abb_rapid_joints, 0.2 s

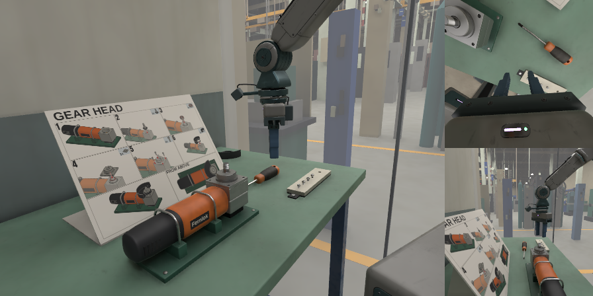R joints -2 21 13 113 -6 47 -35, 498 98 126, 0 0 -100, 79 -61 0, 38. Torso joints 519. Base. Camera -12 522 313, 85 -46 -25, -49 -87 -6
MoveAbsJ [-1.8,20.9,12.8,112.7,-5.9,47.2,-34.6], vmax, fine, tool0;
g_MoveTo 38.2;
Set_torso [518.5];
Set_base [0.0,0.0,0.0];

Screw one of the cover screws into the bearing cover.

MoveAbsJ [5.0,22.1,13.7,114.3,-7.1,44.7,-49.5], vmax, fine, tool0;
g_MoveTo 34.2;
